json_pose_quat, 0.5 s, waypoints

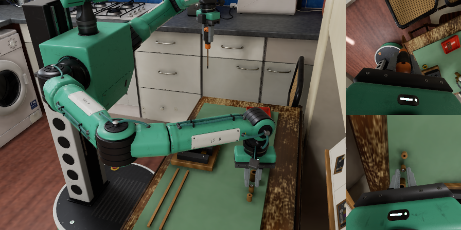R 726 -259 792, 0 1 -100, -97 -26 0, 19. L 422 367 1022, 1 -1 -100, 81 -59 1, 31. Base. Camera 786 -1013 1469, -32 80 -51, 94 35 -5
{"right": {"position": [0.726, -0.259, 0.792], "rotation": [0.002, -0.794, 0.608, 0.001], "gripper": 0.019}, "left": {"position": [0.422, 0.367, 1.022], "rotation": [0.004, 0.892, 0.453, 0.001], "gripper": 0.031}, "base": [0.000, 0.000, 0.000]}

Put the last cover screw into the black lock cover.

{"right": {"position": [0.727, -0.260, 0.793], "gripper": 0.000}, "left": {"gripper": 0.000}}
